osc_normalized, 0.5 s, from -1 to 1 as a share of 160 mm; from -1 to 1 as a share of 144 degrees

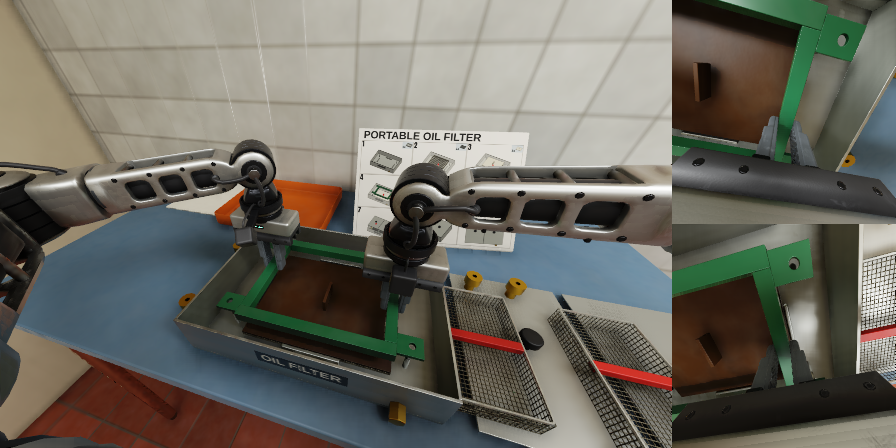R 377 12 70, 0 1 -100, 7 -100 -1, 18. L 396 256 71, 0 1 -100, -8 100 1, 18. Base. Head 19 36. Camera 123 29 404, 77 26 -58, 32 -95 0

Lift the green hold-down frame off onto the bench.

[-0.005, 0.003, 0.321, 0.000, 0.000, 0.000, 1.00, 0.001, 0.000, 0.322, 0.000, 0.000, 0.000, 1.00, 0.000, 0.000, 0.000, 0.000, 0.000]
